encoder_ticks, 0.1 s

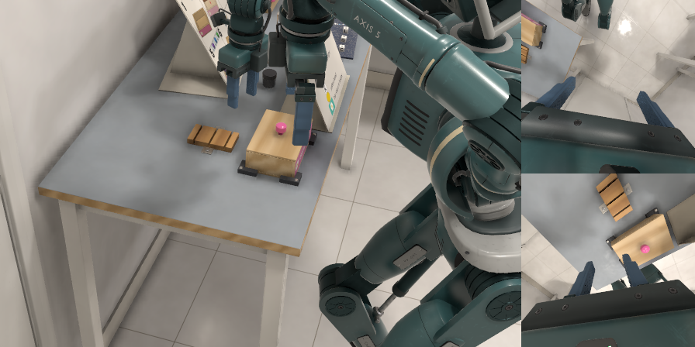R joints 116 46 -109 115 -75 82 103, 408 -180 193, 1 0 -100, -63 -78 -1, 50. L joints -20 138 56 98 139 -103 46, 352 223 440, 0 0 -100, 0 100 0, 110. Torso joints 365. Base. Camera 470 1058 1024, -7 -77 -64, -100 4 5
3363,2577,807,3351,1198,2986,3222,50,1820,3621,2688,3159,3634,871,2576,110,365,0,0,2048

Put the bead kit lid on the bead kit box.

done
